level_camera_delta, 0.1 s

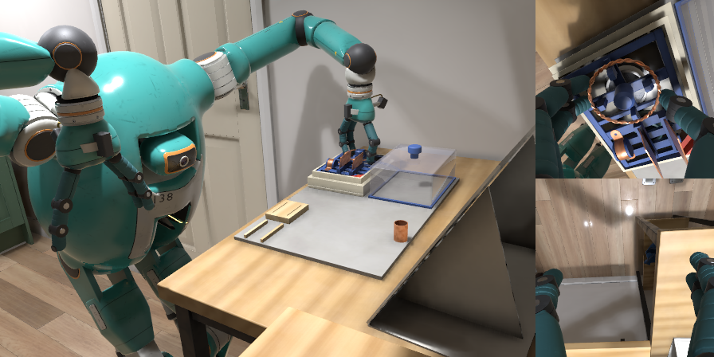R -262 276 617, 0 100 0, 57 0 82, 126, tips 0 -75 146, 12 74 147, -12 74 147. L 204 371 1124, 0 100 7, 44 6 -89, 69, tips 0 44 145, 12 -42 147, -12 -42 147. Base. Camera 437, -3 35 94, 100 8 0

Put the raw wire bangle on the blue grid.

L500500500500500500498i500500500m500500500
